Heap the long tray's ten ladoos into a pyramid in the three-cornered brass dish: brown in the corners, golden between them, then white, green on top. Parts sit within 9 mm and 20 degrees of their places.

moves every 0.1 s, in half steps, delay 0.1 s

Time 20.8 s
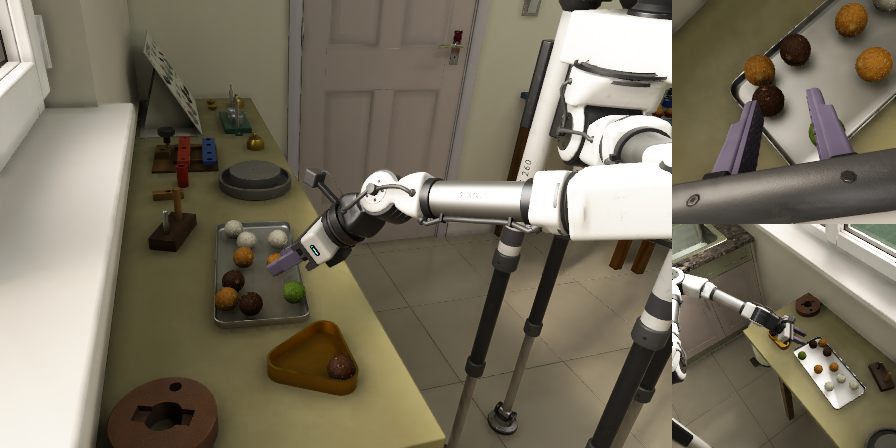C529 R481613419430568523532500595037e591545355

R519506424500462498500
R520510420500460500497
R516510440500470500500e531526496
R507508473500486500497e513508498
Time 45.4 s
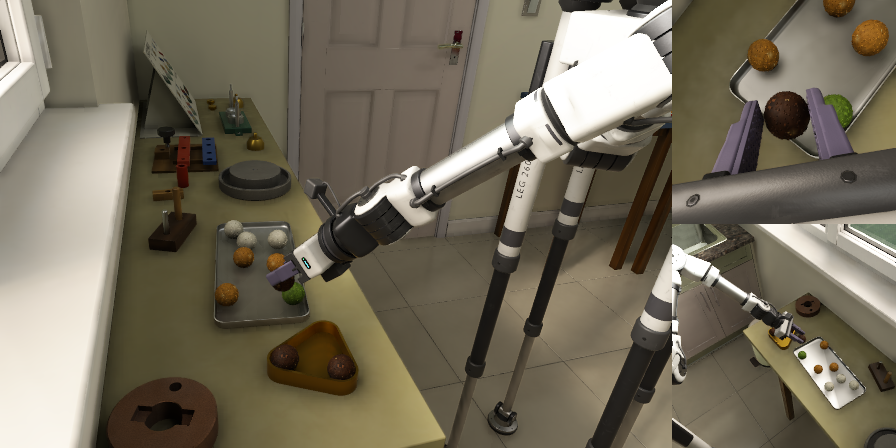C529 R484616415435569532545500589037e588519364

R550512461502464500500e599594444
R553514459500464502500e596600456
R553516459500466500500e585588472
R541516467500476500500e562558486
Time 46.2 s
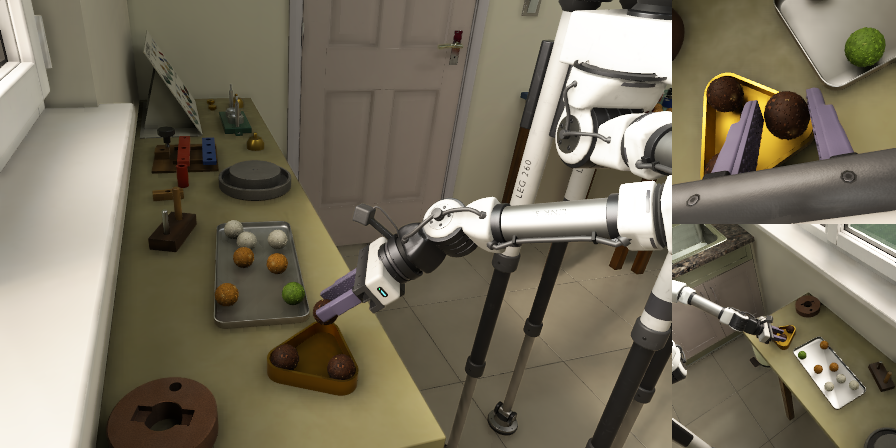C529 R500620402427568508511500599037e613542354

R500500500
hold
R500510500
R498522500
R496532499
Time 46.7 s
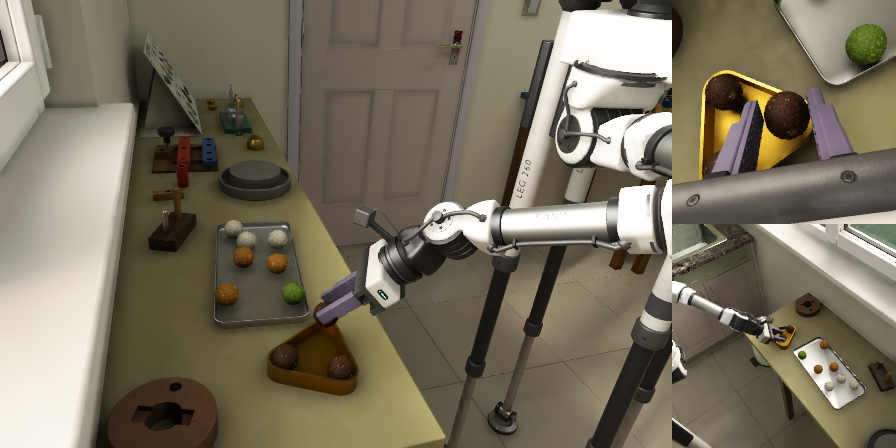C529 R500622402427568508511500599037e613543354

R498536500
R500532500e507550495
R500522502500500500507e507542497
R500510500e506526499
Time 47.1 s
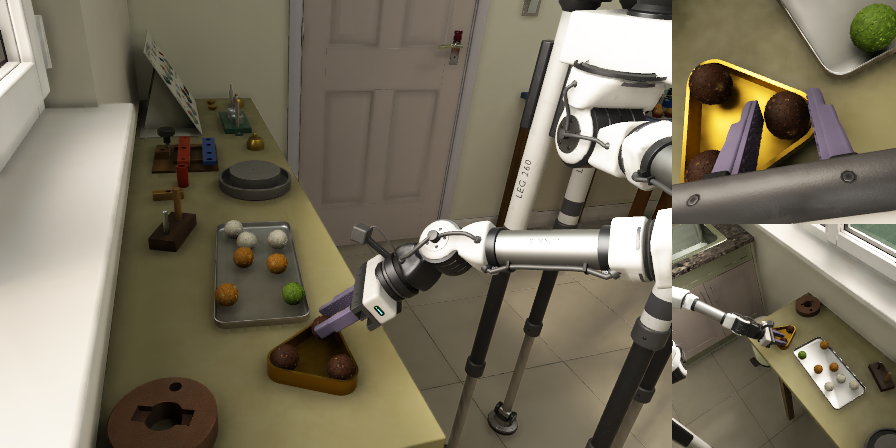C529 R499629402427568508511500599037e613554353

Re502508500
hold
hold
hold
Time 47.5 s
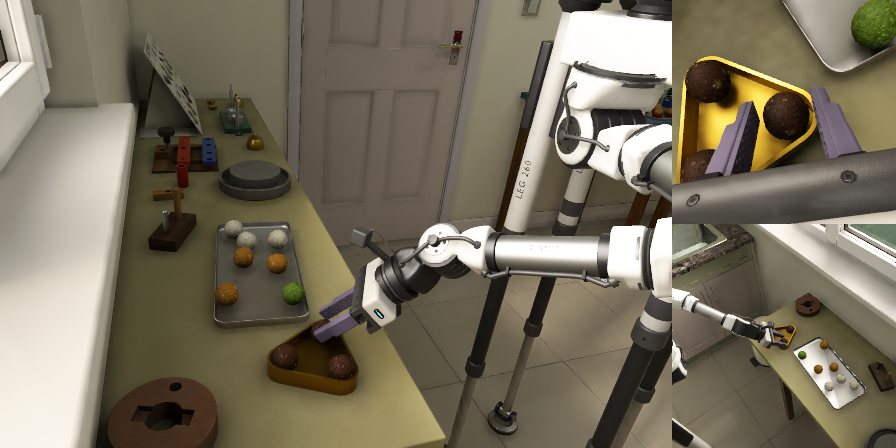C529 R499629402427568508511500599044e614555353

hold
hold
R498486502
R491472504
R475460511497508495500
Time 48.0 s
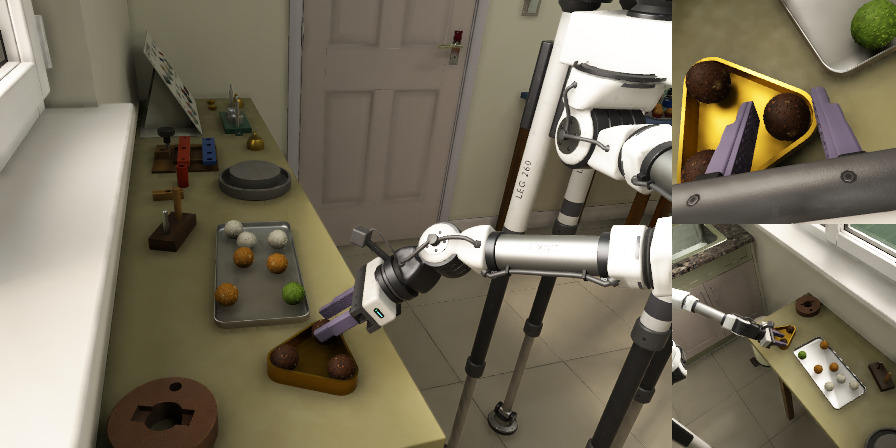C529 R499627402427568508511500599044e613553353

R461460521492518488506e417386516
R452466525489526484500e398370531
R450478525489528482500e400390539
R453488523489530482500e408414545
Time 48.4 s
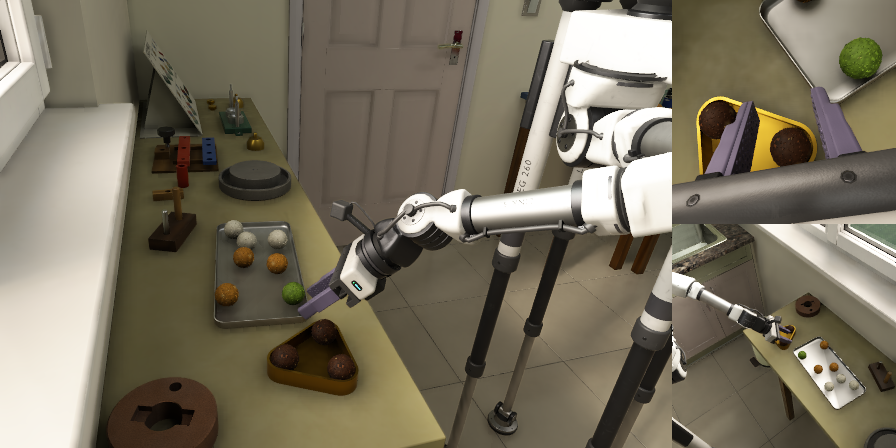C529 R491620407435575513525504597045e595530358

R455492524489530482500e413430548
R455496524489528482500e423464538
R457498524489528482500e440508517
R459502522489530482500e449544498
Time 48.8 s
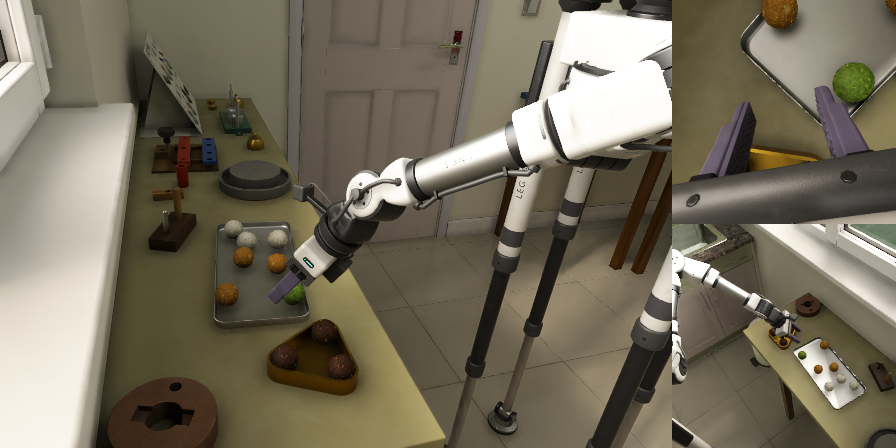C529 R482619411447583519543507590050e582521365

R461504523489532482500e448562496
R461506523487532481500e442554505
R460508525487530481500e433538519
R457508524487530481500e427528530
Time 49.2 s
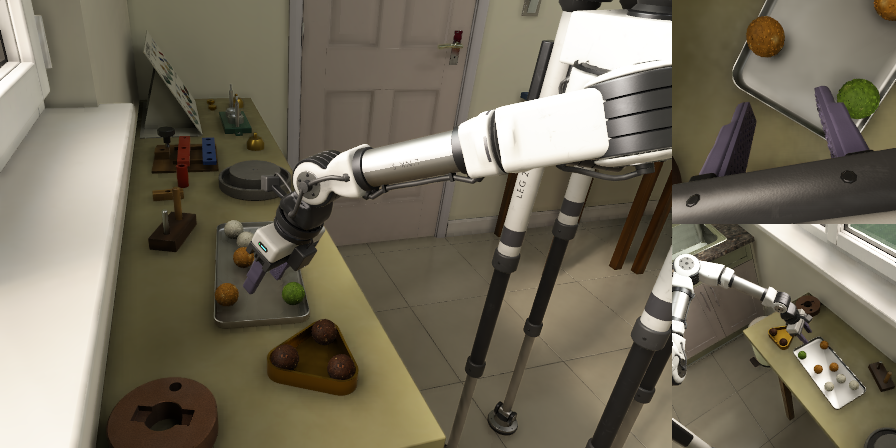C529 R473619416465591521565507576050e567533367

R455510524489530482500
R452516525489530482500
R452518527489526484500
R461516523492520488500
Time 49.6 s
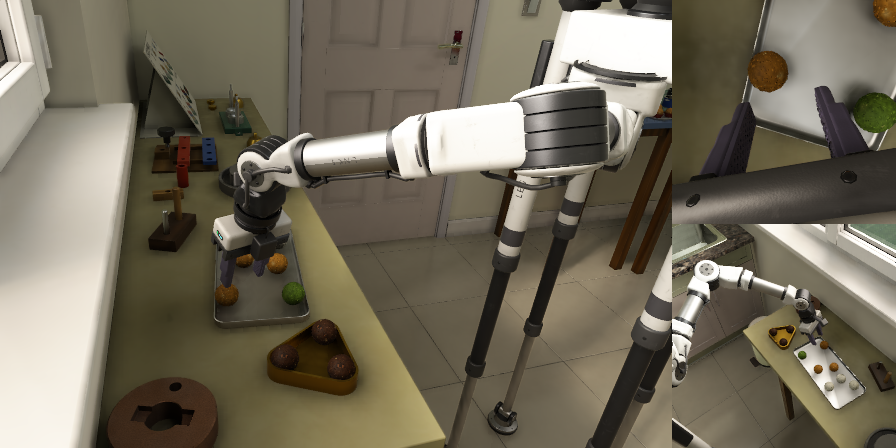C529 R463622421483597520580502560050e550540376

R473514515495512493500
R485508505
hold
hold
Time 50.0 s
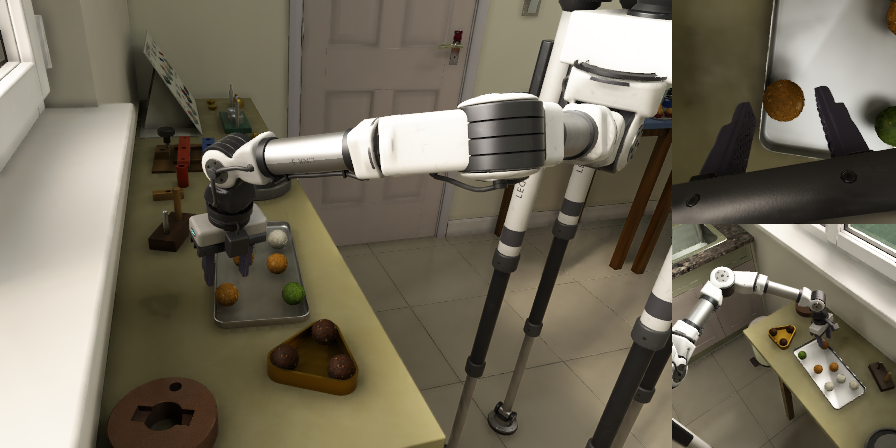C529 R458624424489598518584500554050e545542380

hold
R498506502500500500497
R495516505500500500496
R495524505
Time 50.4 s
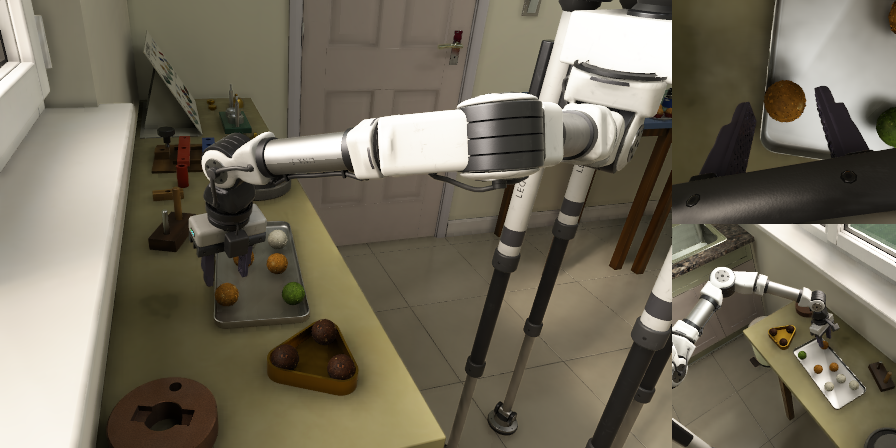C529 R458625425489598518584500554050e544543380

R496528501
R498522500
R500516500500500500497
R500508500
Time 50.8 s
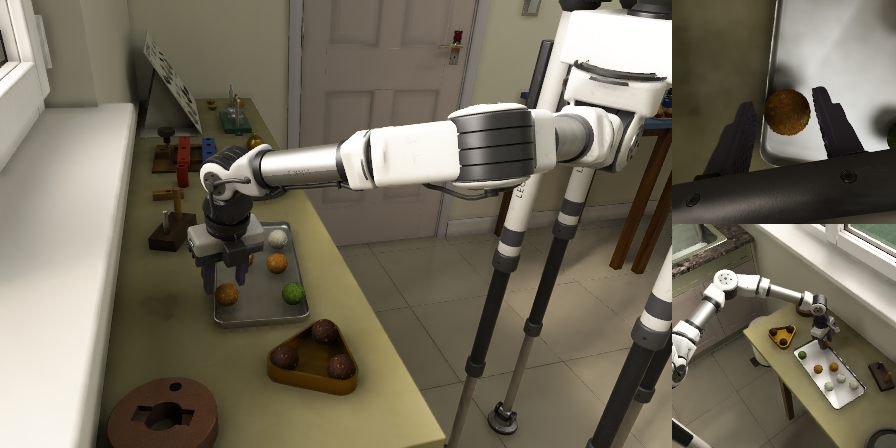C529 R457630425489598518584500554043e543546381

R500504500500500500497
hold
R500500500500500500497
hold
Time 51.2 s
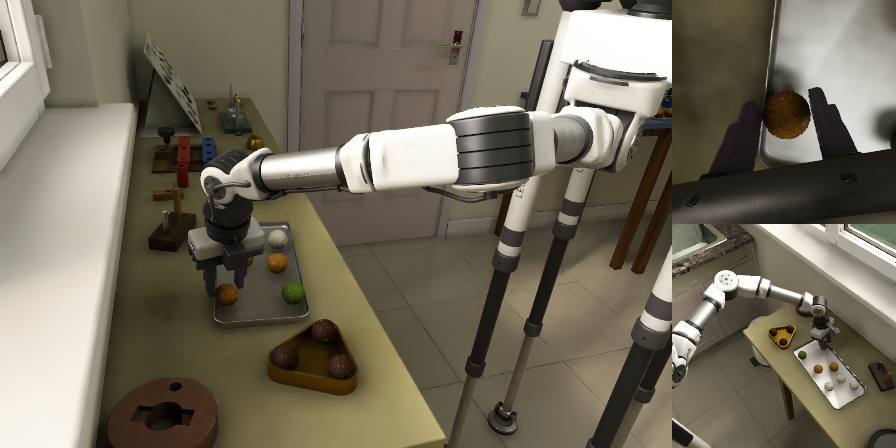C529 R457631425489598518584500554039e543546381

hold
R502486498
R505468497500498500500
R514452489503488507500
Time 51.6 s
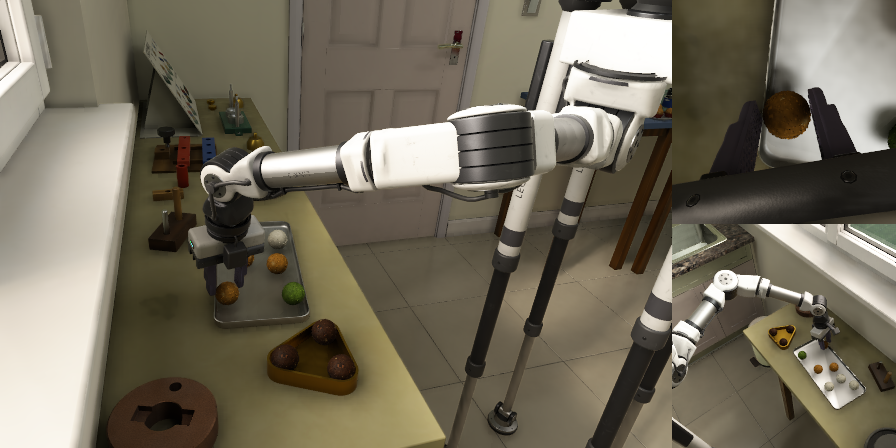C529 R457629425489598518584500554039e544546380

R524448480504478511500
R530454471506472513500
R532464470507468516500
R534478470509466516500
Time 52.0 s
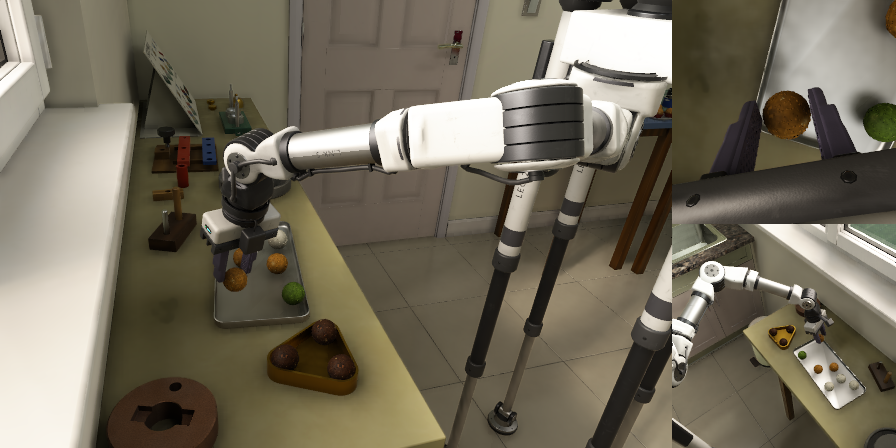C529 R463619420476595518572505569039e556535373

R536484470509466516500e568472466
R534490470507466516500e566488466
R532492470507466518500e566502464
R532496472509466518500e564510466
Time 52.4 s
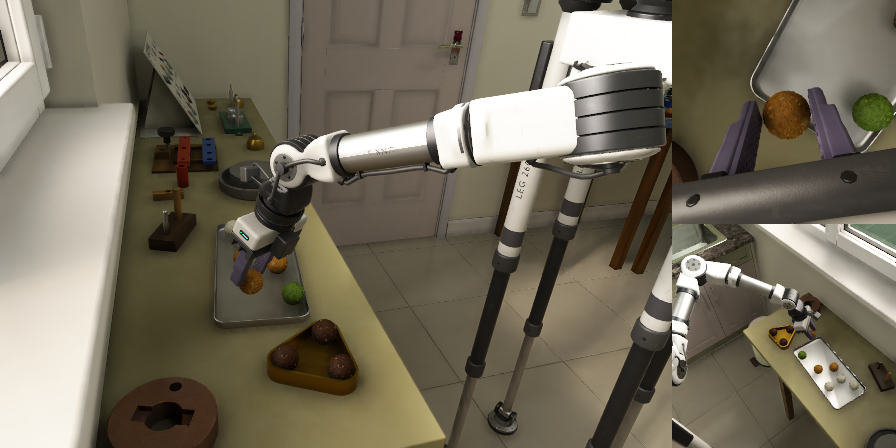C529 R471616413460591515552509585039e570532365

R532496472509466516500e560500473
R534500472507468516500e558504477
R534502472507468516500e561528471
R534504472509466516500e563542470
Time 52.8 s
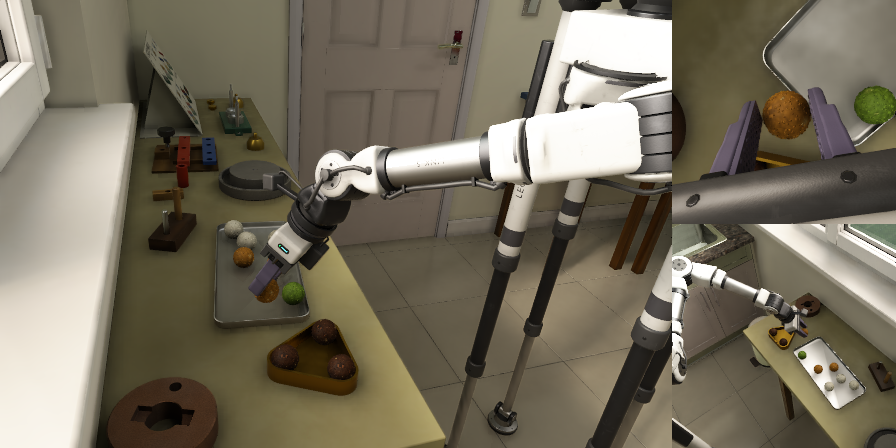C529 R478616408447584509530508595039e582534360

R535504468509464518500e562546474
R537506467507466518500
R539508467507466516500
R541514465507466516500
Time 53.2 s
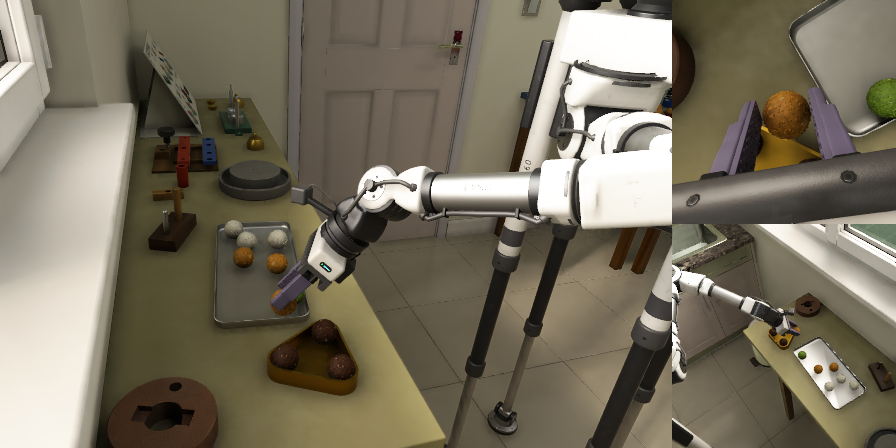C529 R484617402437577501507505600039e593542356

R541516465507468516500
R536516470506476511500
R527512479503484507500e542532496
R514508489e518512500
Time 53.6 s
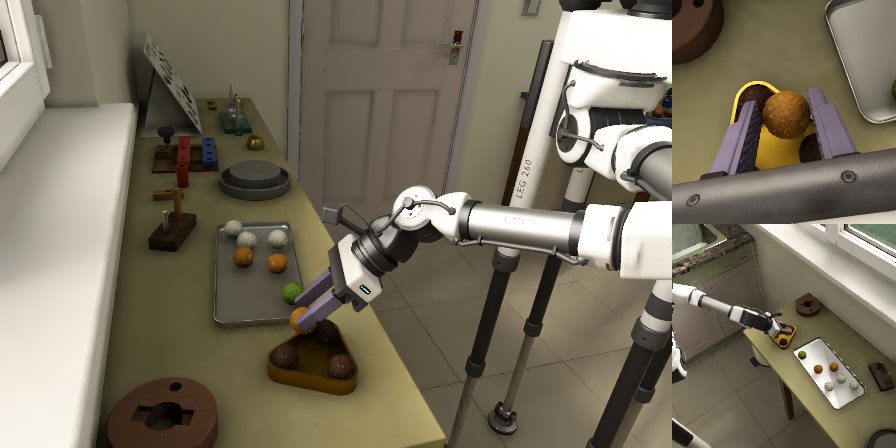C529 R492620395431571491487500599039e606555353

Re506502499
hold
hold
R498512500
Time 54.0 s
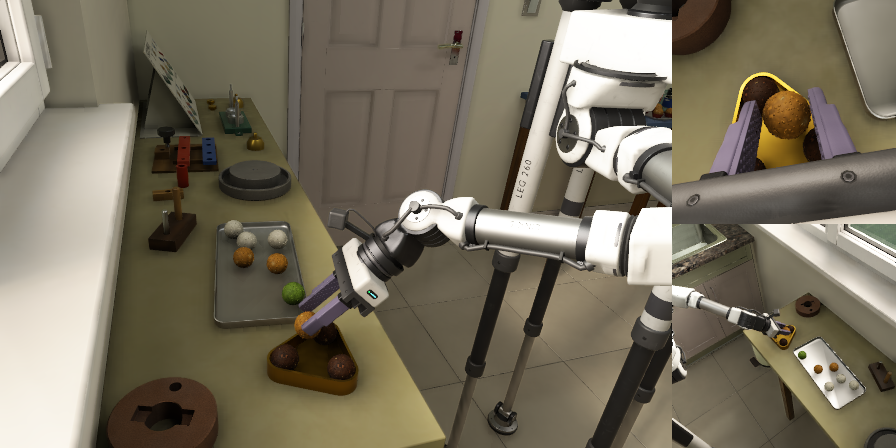C529 R493620394430571490485500599039e608556353

R494524499
R494534499
R498538500e498528500
R500530500e496520501
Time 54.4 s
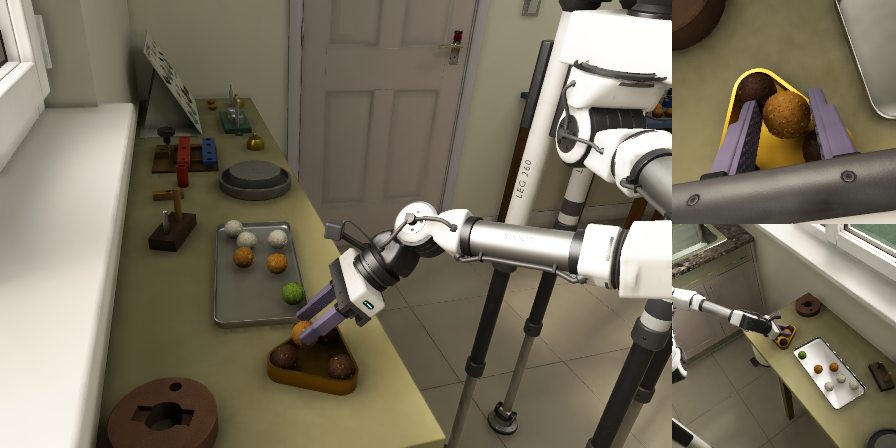C529 R492625394430571490485500599039e607560353

R500520500500500502505e498514502
R500510500e502510500
hold
hold
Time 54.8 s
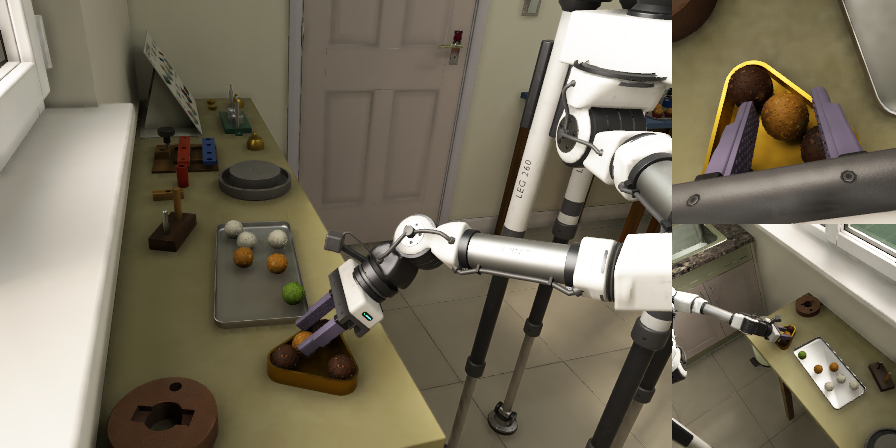C529 R492629394430570490485500599044e607564353

hold
hold
R499484504
R495468513
R488456540500508500500
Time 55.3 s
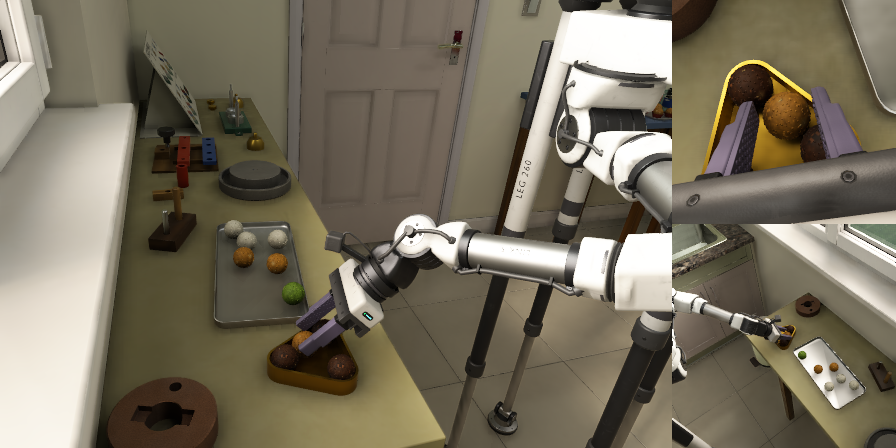C529 R492628394430570489485500599044e607563353

R481454568500516500511e457468500
R474464591500526502500
R469476604502532502500
R469490608502538502500e433488509
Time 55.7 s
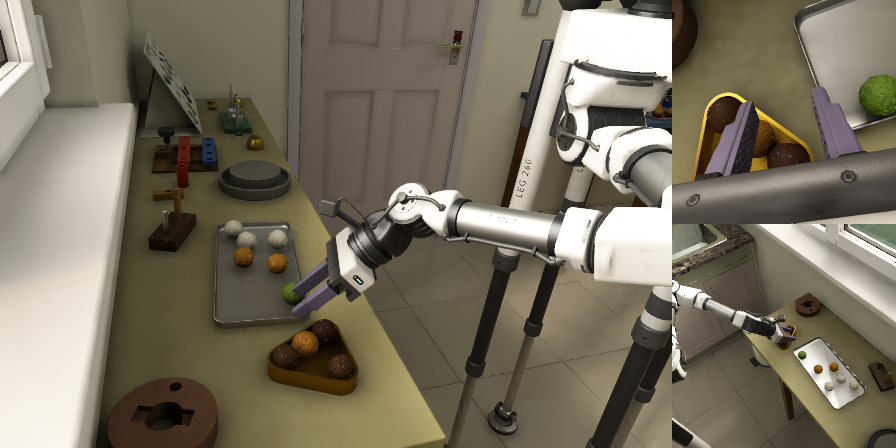C529 R488619409428570499499500600047e596558353

R470498608501538504500e430488513
R470506608501538504500
R470510608502538502500
R472512599500532502500
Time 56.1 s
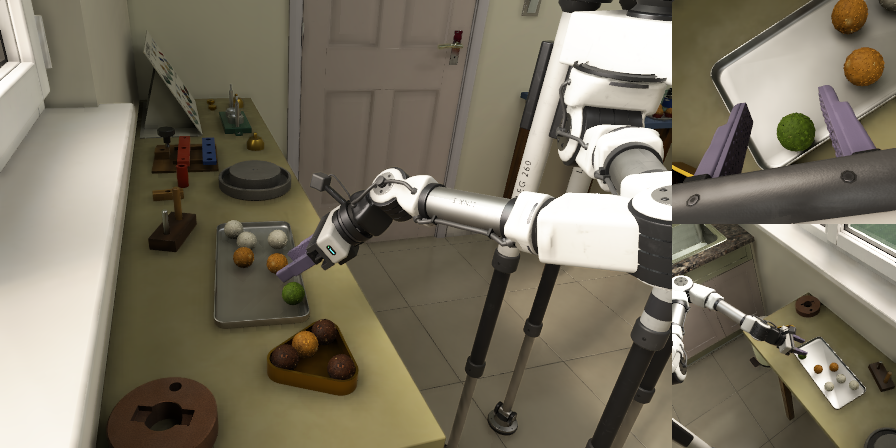C529 R482619432429568519526500597055e581557357

R477518587500526502500e432514523
R482518562502516502500
R488514540502508502500
R496508520
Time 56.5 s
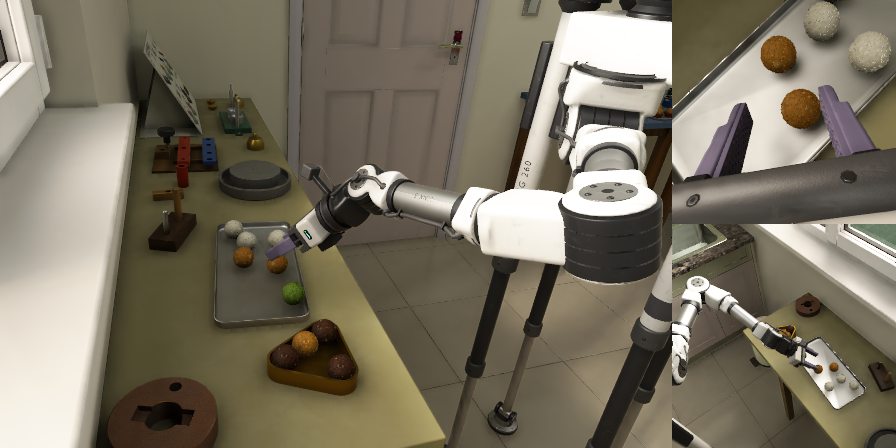C529 R478622447432567530541500591055e571560360

hold
hold
hold
R496508499500500500497
R494516501
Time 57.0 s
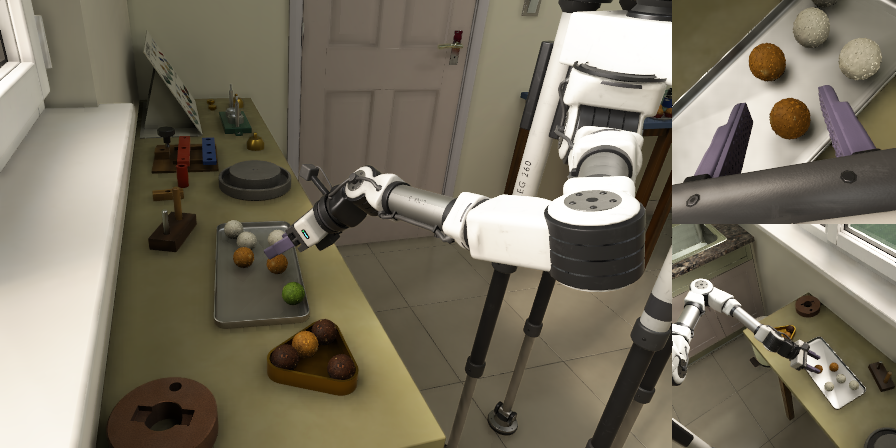C529 R477623450432567531541500591055e569562361

R494524501e493508503
R496528501e493514505
R498524500500500500497e497518504
R500516500
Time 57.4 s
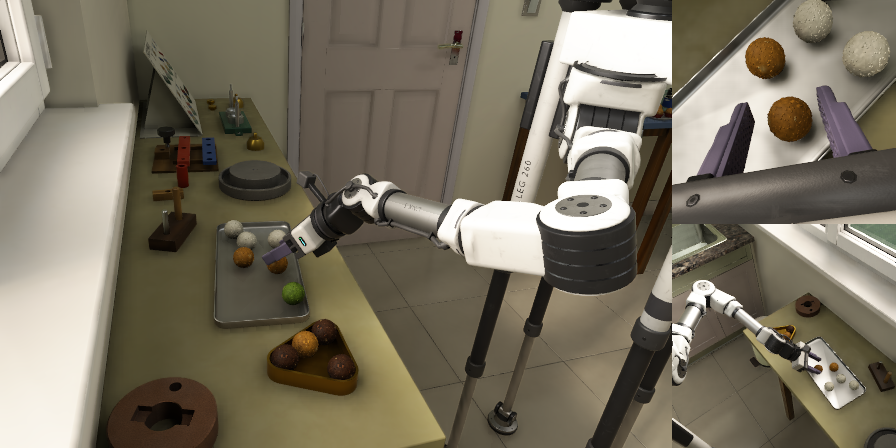C529 R476627450432567531541500591052e568564362

R500506498500500500497
R500504500
R500502500500500500497
hold
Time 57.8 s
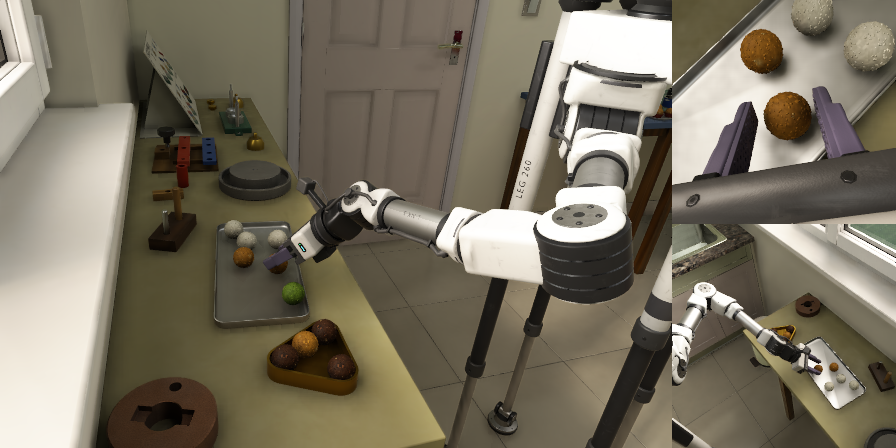C529 R476630450432567531541500591046e568567362

R500500500500500500497
hold
R500500500500500500497
hold
R500498498
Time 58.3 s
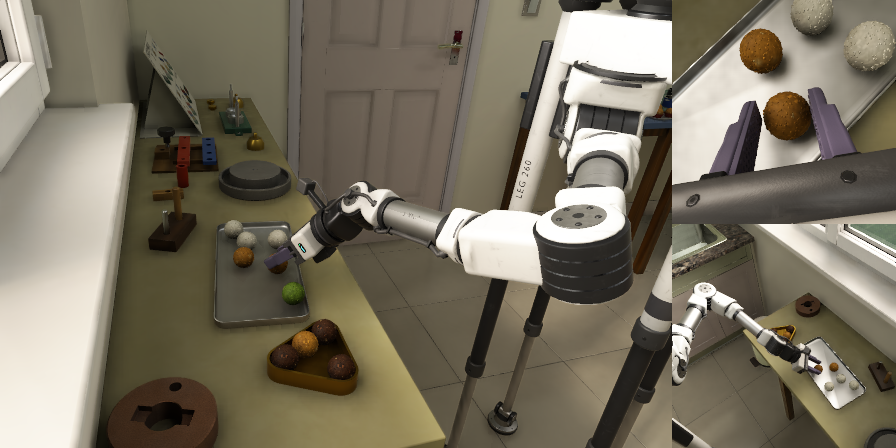C529 R476630450432567531541500591039e568567362

R501486496
R504472493
R509454475
R515444456
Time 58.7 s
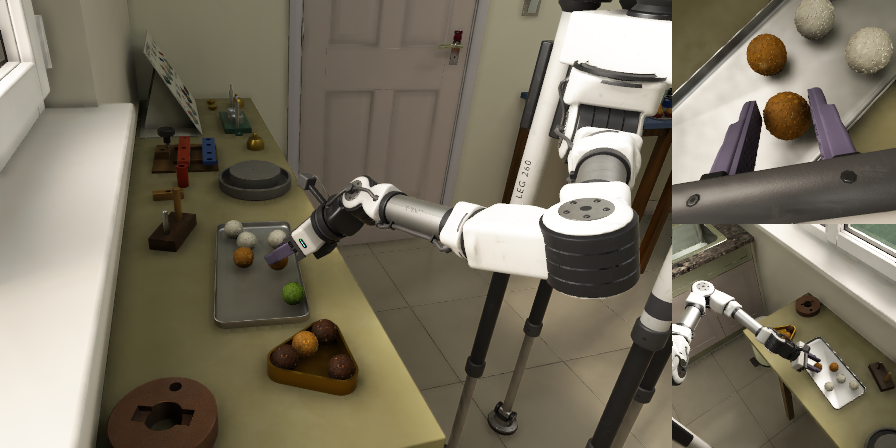C529 R477625448432567531541500591039e571562361

R521446433e559414479
R526456418500502500500
R528468408
R529478404500502498500
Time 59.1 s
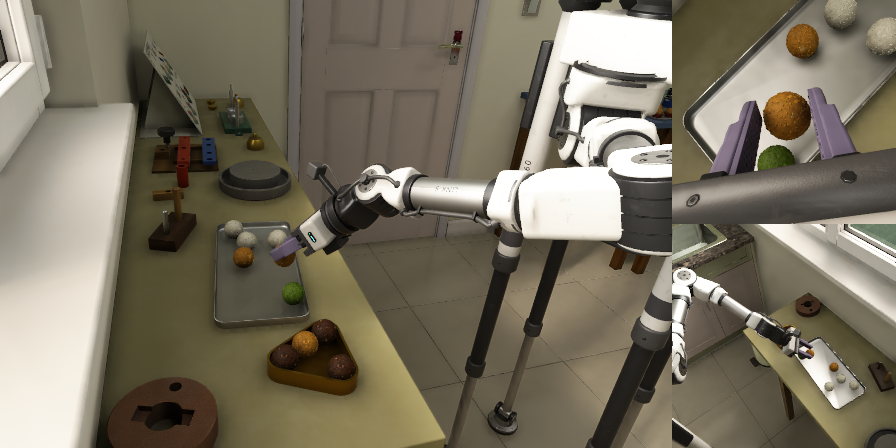C529 R481616434433567531542500591039e581549357

R532486402
R529492404e557418513
R526498420498502500500e542438514
R521502433e525446517
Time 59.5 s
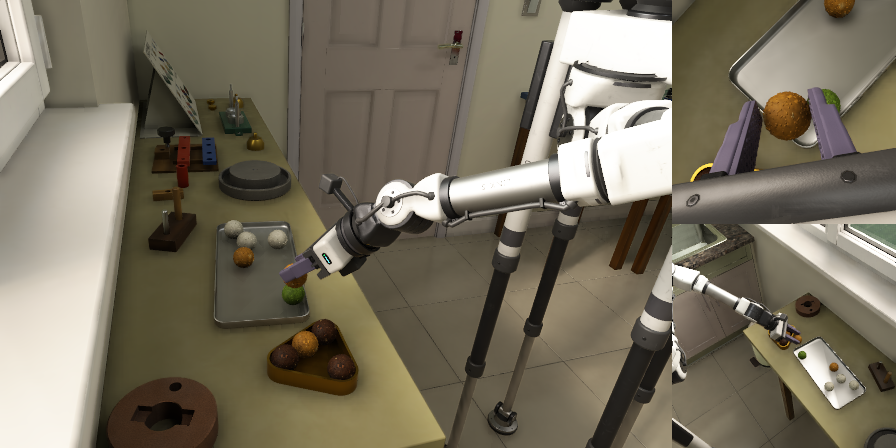C529 R487613414433568532543500590039e595531358

R518504438e525468509
R520508429e558536483
R526514418e595600464
R529520416e589614471
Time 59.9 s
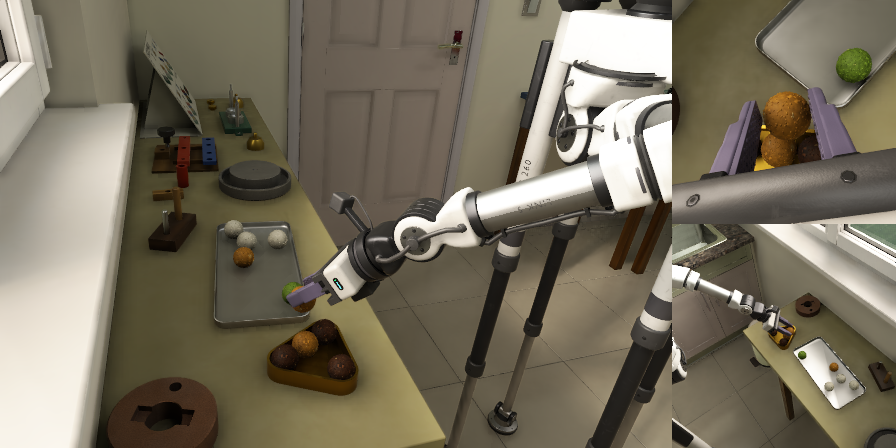C529 R492614400434568531543500590039e603527358

R525524425500502500500e566594485
R518526449e540564494
R512522468e521540498
R507514483e508518500
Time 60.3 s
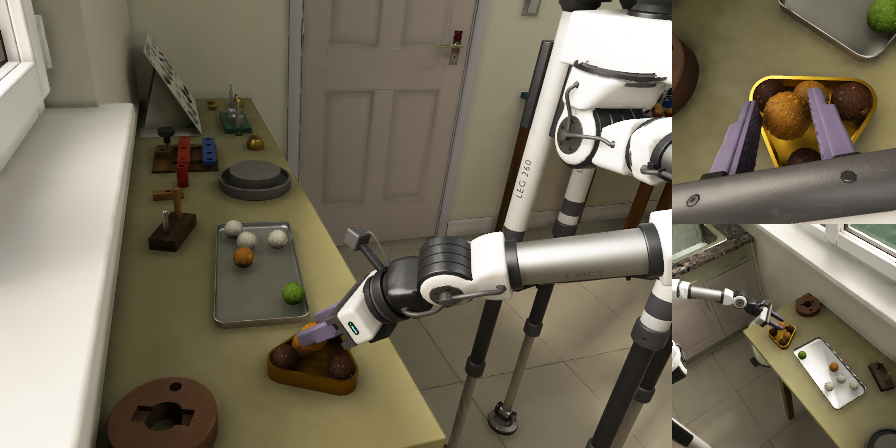C529 R496620386434568532544500590039e620549354

Re502506500
hold
R500500500
hold
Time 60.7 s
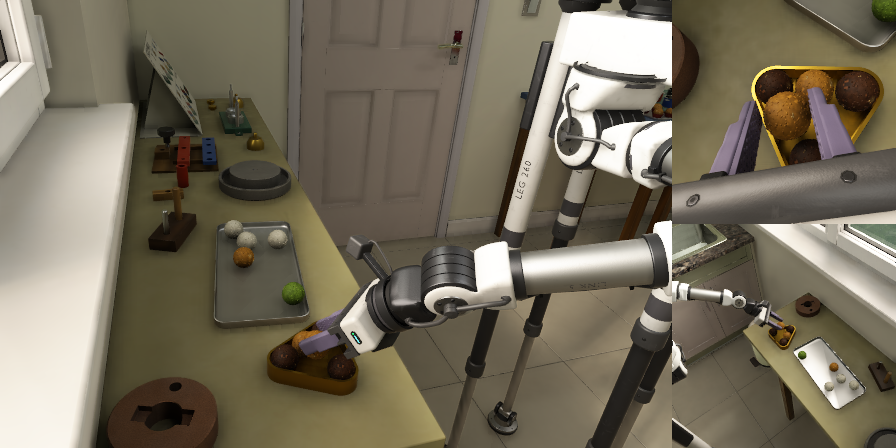C529 R497620385434568532544500590039e620550354

hold
R496510499
R494522499
R496534501
R498538502
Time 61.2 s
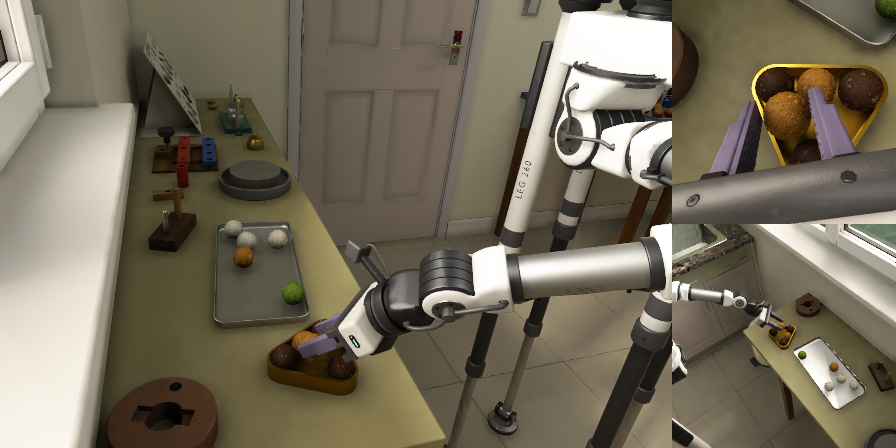C529 R496622384434568532544500590039e619551354

R500530500
R500520498500500500505
hold
hold
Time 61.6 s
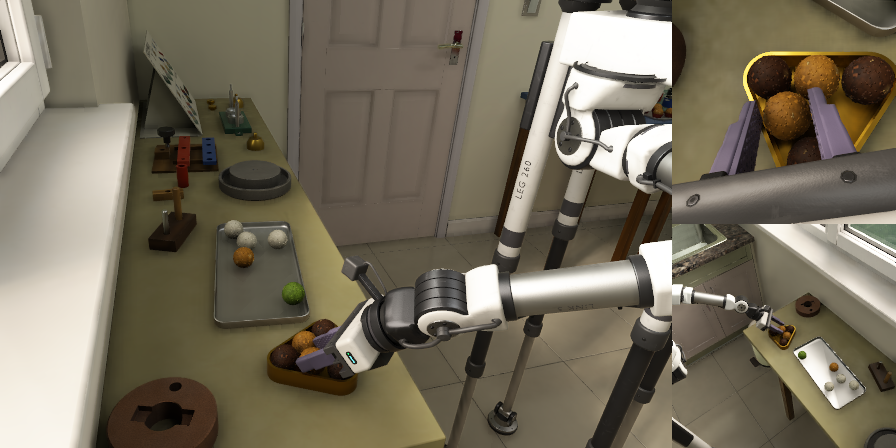C529 R496629385434568532544500590040e618555353

hold
hold
hold
hold
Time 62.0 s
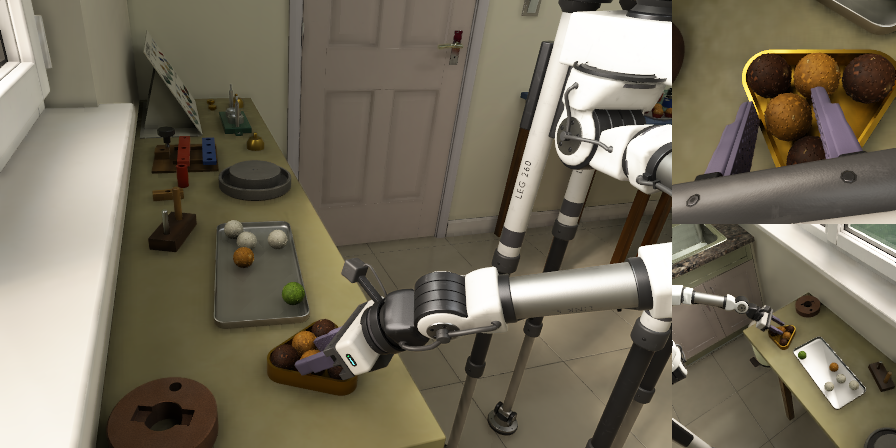C529 R496629385434568532544500590044e618554353

hold
hold
R497486505
R493472513
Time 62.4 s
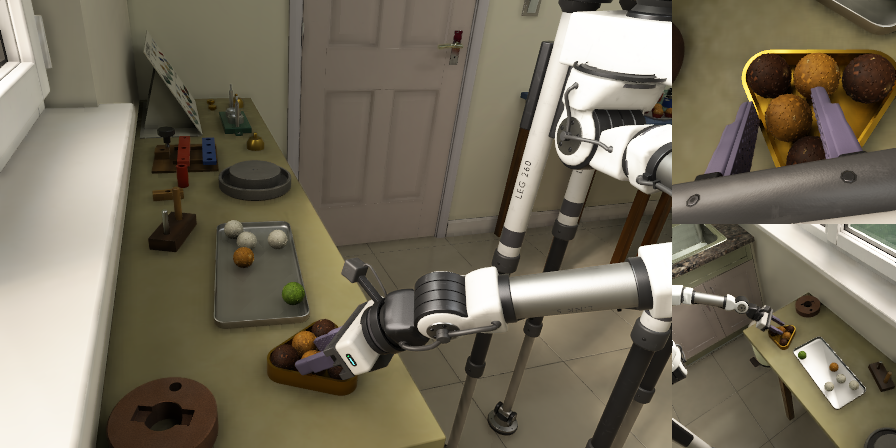C529 R496629385434568532544500590044e618554353

R481462535
R468460557500498500511
R461466574500496500500e411394517
R460476578500496500500e415422518
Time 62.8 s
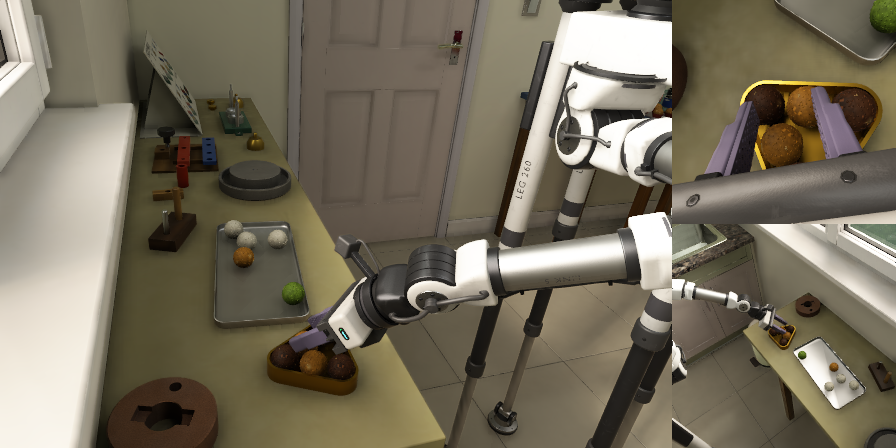C529 R492622391434568532543500590044e611544354

R459486586500496500500e438502502
R454492591500494498500
R450494590500490500500
R449498594500490500500
